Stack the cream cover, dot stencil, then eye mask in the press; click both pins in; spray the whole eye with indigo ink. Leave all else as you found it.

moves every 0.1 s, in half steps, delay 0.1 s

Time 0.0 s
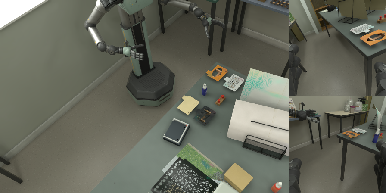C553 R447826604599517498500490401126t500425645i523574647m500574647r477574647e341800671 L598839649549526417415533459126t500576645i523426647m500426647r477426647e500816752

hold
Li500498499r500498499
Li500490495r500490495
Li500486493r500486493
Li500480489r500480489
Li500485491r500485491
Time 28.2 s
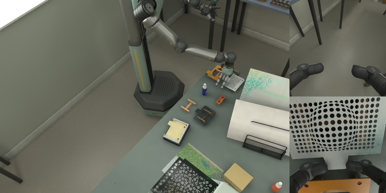C553 R604874550500600500431500427028t500474629i523602630m500520631r477602630e519800575 L605833684577557473467500406043t500531629i523398629m500470631r477398629e511794776

Ri500496503r500496503
Ri500494505r500494505
Ri500494505r500494505
hold
R496494499i500499500r500499500
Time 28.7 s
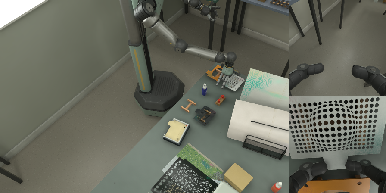C553 R604874550500600500431500427028t500474629i523594636m500520631r477594636e519800575 L605833684577557473467500406043t500531629i523398629m500470631r477398629e511794776

R493466496497498495500
R485434493494492490500
R472416486490486481500i500498501r500498501
R461410481487484477500
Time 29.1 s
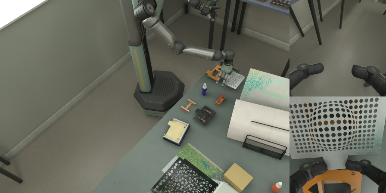C553 R603864549506600496434501424028t500474629i523593636m500520631r477593636e515804577 L605833684577557473467500406043t500531629i523398629m500470631r477398629e511794776

R456410478485482474500
R460416479485480474500e459528526
R465430480486482479500e472520525
R473446484489488483500
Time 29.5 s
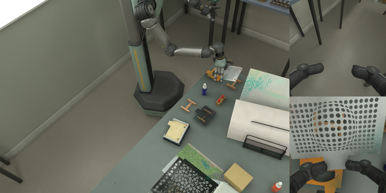C553 R594845544526596487446504416028t500474629i523591638m500520631r477591638e502814583 L604833684577557473467500406043t500531629i523398629m500470631r477398629e511794776

R484470490494494490500
hold
hold
hold
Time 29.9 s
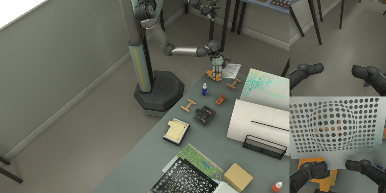C553 R592840543532593485450503414028t500474629i523591638m500520631r477591638e499816587 L605833684577557473467500406043t500531629i523398629m500470631r477398629e511794776

R498498500
hold
B499497496
B496490484
B492481467
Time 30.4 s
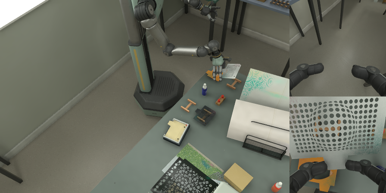C553 R590840541532594484449503414028t500474629i523591638m500520631r477591638e496816584 L605833683577557472466500406043t500531629i523398629m500470631r477398629e512794774

B488472452
B485466441
B483463436
B483463437
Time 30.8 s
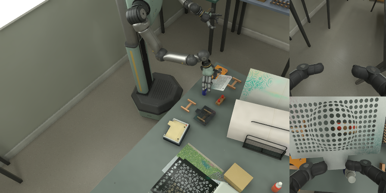C553 R566840516529594480438503422028t500474629i523591638m500520631r477591638e480816572 L599833654573557462454500411043t500531629i523398629m500470631r477398629e519794758

R501496506500498500500 B485467444
B488475455
B492483469
B497493486
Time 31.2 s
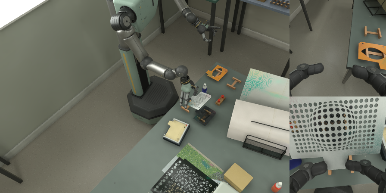C553 R529840487526594477426504433028t500474629i523591638m500520631r477591638e455816559 L584833618566557451439501421043t500531629i523398629m500470631r477398629e524794735

hold
hold
hold
hold
